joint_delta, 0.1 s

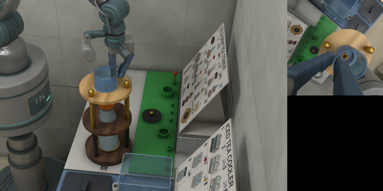R joints 3 18 107 -1 55 -130, 527 -29 353, 0 -1 -100, -80 -60 0, 4. Torso joints 238. Base. Camera 1070 -1076 1213, -30 72 -63, 92 40 2

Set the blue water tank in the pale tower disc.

R498499503496495504515 B500500500
